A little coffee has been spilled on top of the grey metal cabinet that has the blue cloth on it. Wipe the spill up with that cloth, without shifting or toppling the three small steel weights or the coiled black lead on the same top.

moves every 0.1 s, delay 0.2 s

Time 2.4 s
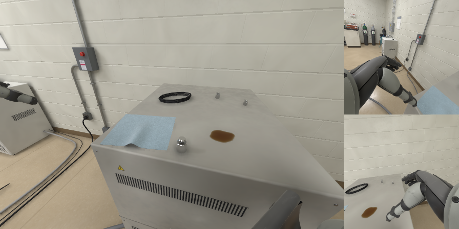C529 R583514283452561563565476572081t513490603i518589604m503590605r489590602l476588586e623565231 L435521298527561575591508460081t513510603i518411604m503411605r489410602l476412586e382530222

hold
R501498499 L501497499
R502494498e503495501 L501492498e503501502
R504488493502500501500e506491499 L502485497501500501500e507500501
R508481485504500503500e506491495 L502480497e509496497
R513476478506500504500e506490491 L502476497501500500500e510491495
R514472476507500504500e506488490 L501474499e511489497
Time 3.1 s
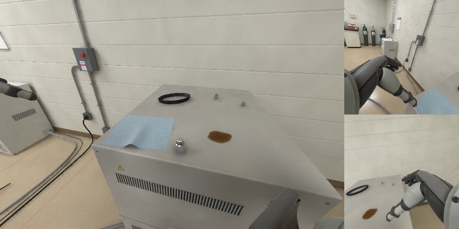C529 R582514284452559564565475572081t513490603i518589604m503590605r489590602l476588586e623566233 L434519300526561575591509460081t513510603i518411604m503411605r489410602l476412586e381533225

R513473479506500503500e506487491 L500475500e511488496
R512475480506500503500e506487492 L500477500e510487495
R510478483505500503500e505488493 L500480500e509487493
R508479485504500503500e504487494 L499481501e509487493
R508478486504500502500e504486494 L499480501e509486493
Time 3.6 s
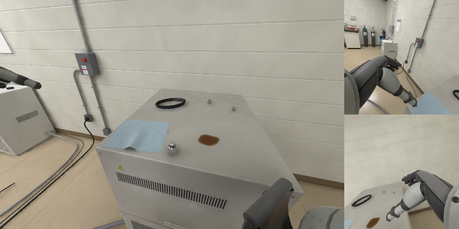C529 R584511281448548571567471569081t513490603i518589604m503590605r489590602l476588586e621571238 L429517309527560575591509460081t513510603i518411604m503411605r489410602l476412586e381539232

R509476485504500502500e504484493 L499478501e509484495
R508477487504500502500e504484494 L500480501e508485496
R506480490503500502500e503485496 L499482501e507486497
R504481492502500501500e502486497 L499484502e507488498
R505478491502500501500e503482496 L499481502e507486499
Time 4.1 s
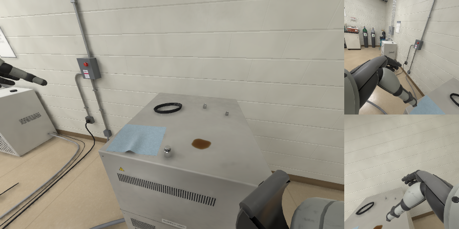C529 R584510281446540574568469566081t513490603i518589604m503590605r489590602l476588586e619575242 L424518316527560575591509460081t513510603i518411604m503411605r489410602l476412586e382542236

R505479492502500501500e502483497 L500481501e506486499
R504480493502500501500e501484498 L499483501499500500500e506487500
R502479495502500501500e501482498 L499482502e506487502
R502478497e501480498 L499481502e506487503
R502479498e501480499 L499481501e506488504
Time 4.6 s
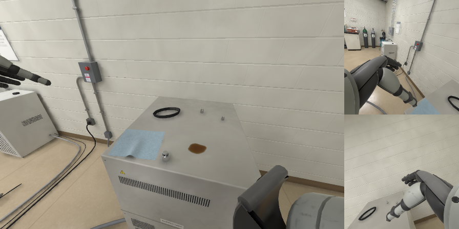C529 R584510281445537575569468565081t513490603i518589604m503590605r489590602l476588586e618578244 L421520321527561575591509460081t513510603i518411604m503411605r489410602l476412586e383547240

R501480499e500480500 L499482501e506490505
R499483500e498483501 L499485501e505492506
R499487501e497488501 L500488501e505496506
R500493501e498494500 L500493500e506502508
Re499498500 Le505505506
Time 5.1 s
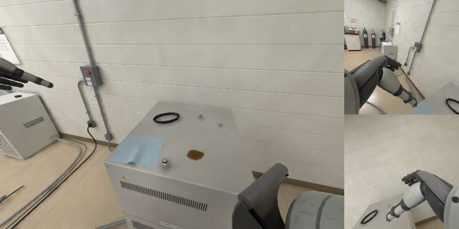C529 R583511281445536576569468565081t513490603i518589604m503590605r489590602l476588586e617579245 L420522323527561575591509460081t513510603i518411604m503411605r489410602l476412586e385552243

hold
hold
hold
R499499500
R498499501500499500500
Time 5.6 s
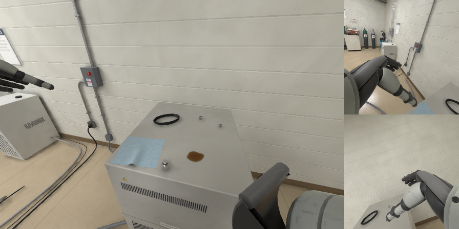C529 R584512281445536576569468565081t513490603i518589604m503590605r489590602l476588586e616579245 L420523323527561575591509460081t513510603i518411604m503411605r489410602l476412586e387555245

R494497504500496500500
R489495507500493501500e503495501
R485493510499490501500e504492500
R481492512498488501500e505490502
R476490514498485502500e505488504
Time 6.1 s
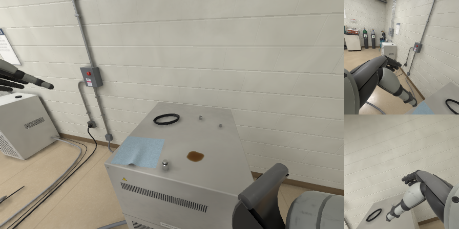C529 R580510283440536571564469570081t513490603i518589604m503590605r489590602l476588586e617577246 L420522323527561575591509460081t513510603i518411604m503411605r489410602l476412586e387555245

R471490516497483504500e506487505
R467490516496481506500e507485507
R463490516494478507500e508485508
R460490515492476509500e507482509
R458491515490476512500e506482510
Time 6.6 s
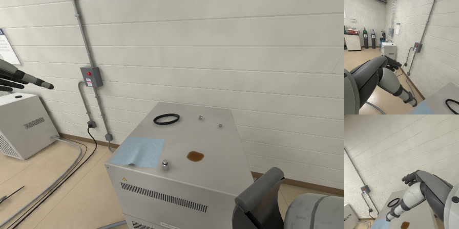C529 R564505291419534547541477588081t513490603i518589604m503590605r489590602l476588586e620571248 L420522323527561575591509460081t513510603i518411604m503411605r489410602l476412586e387555245

R457492515487476515500e506482511
R458492515484476518500e505482514
R460491516480476521500e504481516
R462492519476478523500e503480517
R464494524472481525500e502480518
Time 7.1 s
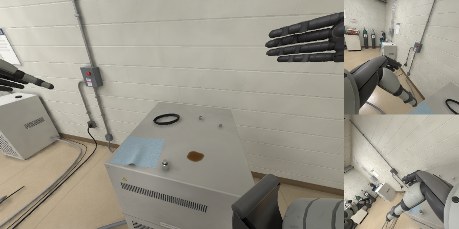C529 R541500297401515499500506600081t513490603i518589604m503590605r489590602l476588586e624560254 L420522323527561575591509460081t513510603i518411604m503411605r489410602l476412586e387555245

R468496530468484526500e501480519
R472501537464488527500e499481520
R475508546460493527500e498483522
R478518553456497527500e497485523
R479529556450500527500e495486525
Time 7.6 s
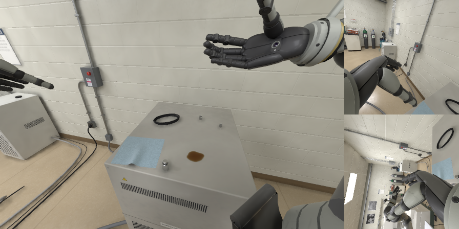C529 R524496312412458477457549576081t513490603i518589604m503590605r489590602l476588586e624550264 L420522323527561575591509460081t513510603i518411604m503411605r489410602l476412586e387555245

R480536553446501525500e495488526
R479538545446501523500
R478538537448500523500
R473535532450499523500e485492537 Le500500501
R469533527451498523500e480491542
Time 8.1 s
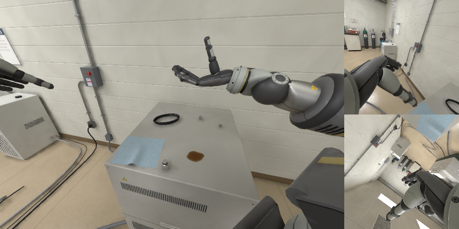C529 R513512341442428537427567516081t513490603i518589604m503590605r489590602l476588586e621543279 L420522323527561575591509460081t513510603i518411604m503411605r489410602l476412586e387555245

R465536523452498523500
R463539521453499523500
R462541521457502520500
R463540522463506515500e463509542 Le500501500
R465540519469508510500e461514537
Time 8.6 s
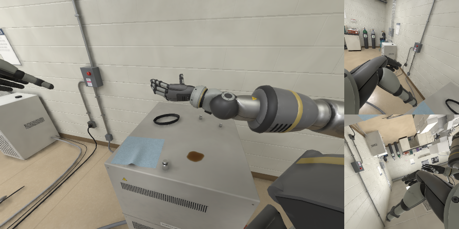C529 R496533357465466587407521471081t513490603i518589604m503590605r489590602l476588586e610541301 L420522323527561575591509460081t513510603i518411604m503411605r489410602l476412586e387555245

R466542515472508507500
R468543509474509505500
R469544503475509503500
R471544498476509502500
R473543494477508501500e463520516
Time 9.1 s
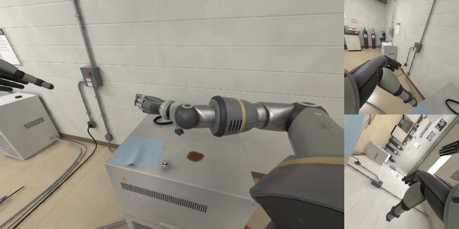C529 R478557365482514597402492483081t513490603i518589604m503590605r489590602l476588586e589547321 L420522323527561575591509460081t513510603i518411604m503411605r489410602l476412586e387555245

R476541490479508500500e466522512
R479538487481507499500e469519509
R481534486483506498500e471515507
R484530485485506497500e474515505
R486526485488505498500
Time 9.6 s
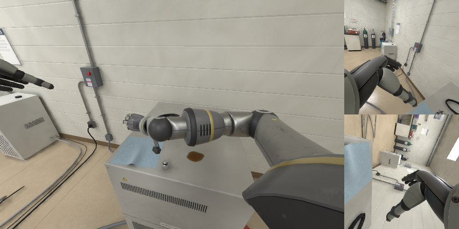C529 R465581360496551586401489502081t513490603i518589604m503590605r489590602l476588586e570557329 L420522323527561575591509460081t513510603i518411604m503411605r489410602l476412586e387555245

R489521486490504498500
R492517488491503498500
R493513490493502498500
R496508494496502499500
R498504497498501500500
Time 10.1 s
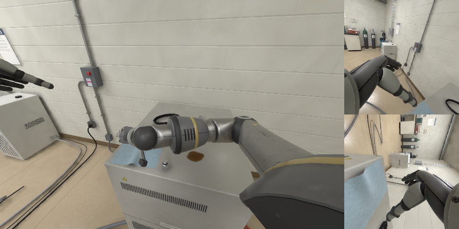C529 R459593353505567574401494511081t513490603i518589604m503590605r489590602l476588586e559564331 L420522323527561575591509460081t513510603i518411604m503411605r489410602l476412586e387555245

hold
hold
R500500500
hold
R500502501t500502501i500498501m500498500r500498500l500498501
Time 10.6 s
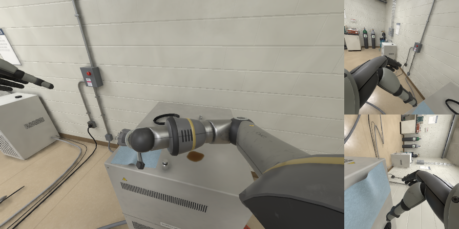C529 R459595351506569572401495513081t513490603i518589604m503590605r489590602l476588586e557565331 L420522323527561575591509460081t513510603i518411604m503411605r489410602l476412586e387555245

R501509505t500503501i500496501m500499500r500495500l500497502
R502517510t500513503i500494502m500496501
R502526515t500501500i500498500m500498500r500499500l500501500
R502530519500500499500t500502500i500499500m500500499r500499500l500499501
R503532519t500513502i500492502m500497500
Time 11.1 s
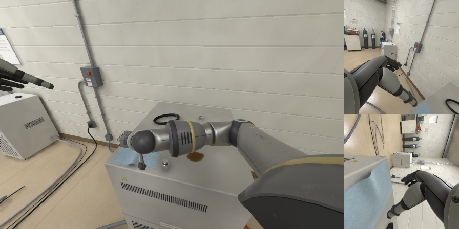C529 R459600354506569572401495513077t513496605i518585606m503587606r490585602l476585587e557567330 L420522323527561575591509460081t513510603i518411604m503411605r489410602l476412586e387555245

R502530517t500499500i500503499m500499500
R502524512i500504498m500498500
R501517507
R500513504
R500513502
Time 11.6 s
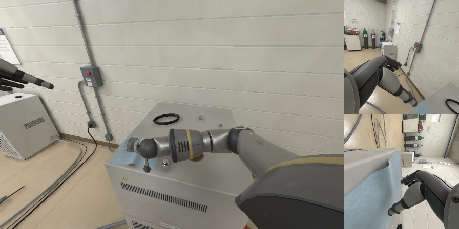C529 R460615363506569572401496513074t513497605i517581607m503585605r490585602l476584588e558572328 L420522323527561575591509460081t513510603i518411604m503411605r489410602l476412586e387555245

R500512502
R500510502
hold
R501504500t501503501i501504499m500498500r500498500
Rt502511502i501500500m500496500r500495500l500497501
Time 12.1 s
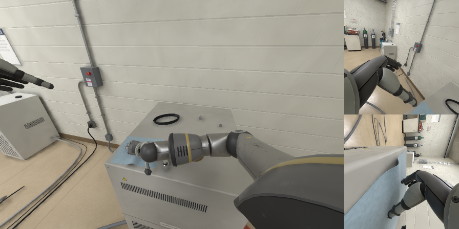C529 R460620364506569572401496512076t511494605i516581606m503585605r490585602l476584588e557575327 L420522323527561575591509460081t513510603i518411604m503411605r489410602l476412586e387555245

Rt502518503i501496501m500494501r500496500
Rt503518502i501494501r500497500l500497501
Rt503510501i502497501
Rt504518499i501491501m500495500r500499500l500499501
R501504501t504531493i501484501m500491499r500498500
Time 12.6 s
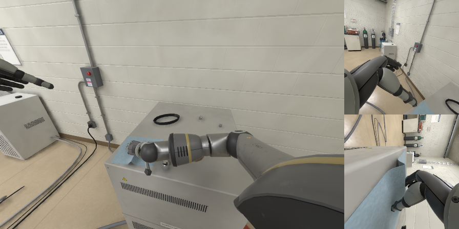C529 R460620364506569572401495512057t510509607i516578607m503579606r490580602l476581589e558575327 L420522323527561575591509460081t513510603i518411604m503411605r489410602l476412586e387555245

R501503502t505532492i501482501m500491499l501498501
Rt505531484i502473494m500479496r500496500l501496502
R502504501t503519486i502474491m500480496r500493500l501493502
Rt502515489i502474489m500480496r500490500l500491501
Rt501511494i501479492m500485498r500489500l500490501
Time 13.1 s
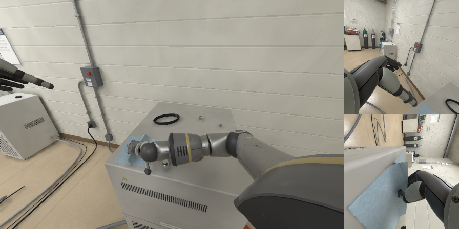C529 R460620364505569572401495512001t515547596i516558607m503562604r490577602l477578591e558575327 L420522323527561575591509460081t513510603i518411604m503411605r489410602l476412586e387555245

Ri500480493r500489500l499490499
Rt501511494r500489500l500490499
Rt501513492i499479491m501488495r500489500l500490500
Ri501478491m501488495r500488500l500489500
Rr500489500l500490500
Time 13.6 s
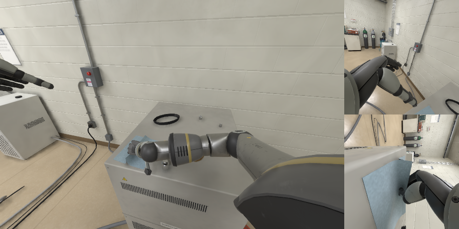C529 R460620364506569572401495512000t515547596i515555605m503552605r490561602l477562591e558575327 L420522323527561575591509460081t513510603i518411604m503411605r489410602l476412586e387555245

Rt502514491
Rl500496500
Ri503477491m501489495r500498500l500498500
Rt502514491l500498500
Rt502515491m502488495r500499500
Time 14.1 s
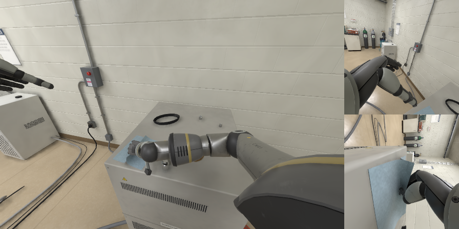C529 R460620364506569572401495512000t515547596i513555605m502551605r490548602l477550592e558575327 L420522323527561575591509460081t513510603i518411604m503411605r489410602l476412586e387555245

Ri504476491r500499500
Rr500499500
Rt502516489r500498500l500499500
R502505499i499475490m500487494
Rl500498500
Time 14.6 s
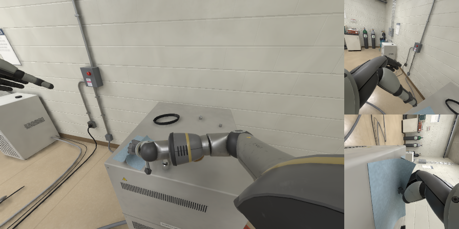C529 R460619365506569572401495513000t518547596i518555606m504550606r490547602l477548592e558575327 L420522323527561575591509460081t513510603i518411604m503411605r489410602l476412586e387555245

hold
Ri498474489r500499500
R501505499t500517488m499487493
hold
R502503500
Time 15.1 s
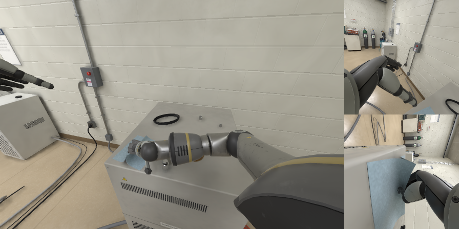C529 R460619365506569572401495513000t518547597i518555606m505549606r490545602l477546592e558575327 L420522323527561575591509460081t513510603i518411604m503411605r489410602l476412586e387555245

Rt500518488
R501502500l500499500
hold
Ri500473489r500499500
Rm503488494
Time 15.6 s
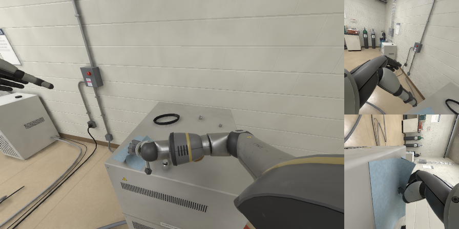C529 R460619364506569572401495513000t517547597i517556606m501548605r490544602l477546592e558575327 L420522323527561575591509460081t513510603i518411604m503411605r489410602l476412586e387555245

hold
hold
hold
hold
hold
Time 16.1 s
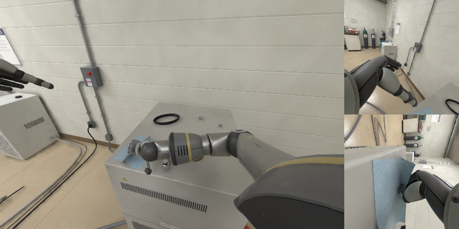C529 R460619364506569572401496513000t518547597i515556606m505547605r490544602l477545592e558575327 L420522323527561575591509460081t513510603i518411604m503411605r489410602l476412586e387555245

R501496500
R501487500t500518487
R500473500t499516490i501475490m499490495
R500462499t498510495i501479492m499492496e502480507
R502456499t497503500i501484495m499494498e504476508
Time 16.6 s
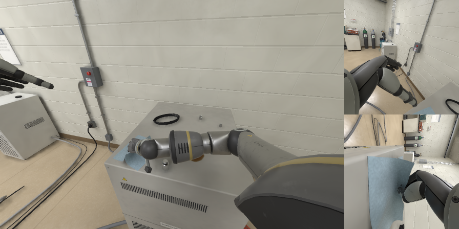C529 R460616364506569572401496513000t518547597i515555606m505547605r490543602l477545592e558574327 L420522323527561575591509460081t513510603i518411604m503411605r489410602l476412586e387555245

R506454500t496501500e508474507
R517457500499500500500t496502500m501495498l500499500e516476503
R528462500r500499500
R536475499498500500500
R538484499
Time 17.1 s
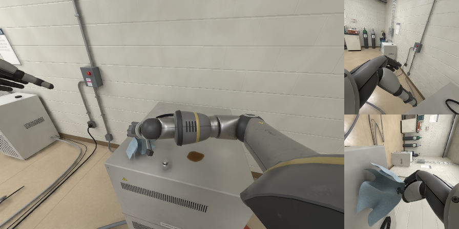C529 R465593364506570571401496513000t519545598i517554606m503546606r490543602l476545592e563562331 L420522323527561575591509460081t513510603i518411604m503411605r489410602l476412586e387555245

R530492500
R520496500499500500500
R509498500
hold
R500500500
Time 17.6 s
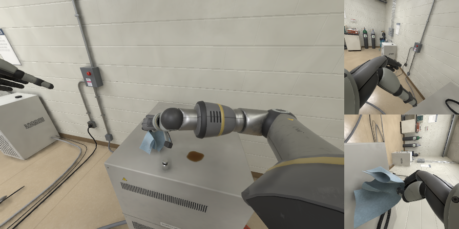C529 R481586364506571570401496513000t519545599i517554606m504546606r490543602l476544592e579555326 L420522323527561575591509460081t513510603i518411604m503411605r489410602l476412586e387555245

hold
hold
hold
hold
hold
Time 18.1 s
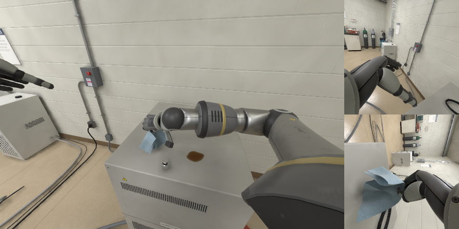C529 R481586363506571570401496513000t519545599i517554606m504546606r490543602l476544592e579555326 L420522323527561575591509460081t513510603i518411604m503411605r489410602l476412586e387555245

hold
hold
hold
hold
hold
